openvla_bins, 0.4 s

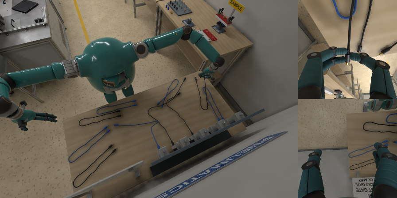R -592 135 730, -2 47 88, 92 -35 20, 126, tips 0 -75 146, 12 74 147, -12 74 147. L 468 -188 1140, -4 28 96, -100 6 -6, 6, tips 0 13 129, 12 -8 130, -12 -11 130. Base. Camera 974, 2 -47 -88

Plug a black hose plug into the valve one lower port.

128 128 128 128 128 128 255 128 128 128 128 128 128 128 128 128 123 124 83 156 176 209 0 128 128 128 128 128 128 128 128 128 128 128 128
